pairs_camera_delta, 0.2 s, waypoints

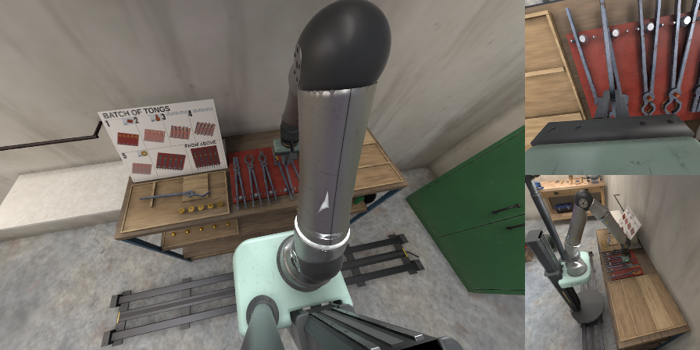R 100 -58 750, 1 53 85, -99 11 -6, 9. Base. Camera 685, 0 -53 -85

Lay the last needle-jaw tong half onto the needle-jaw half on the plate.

position x=-25 y=+14 z=+8 rotation rx=-0.1 ry=-0.2 rz=+0.0 grip=-9
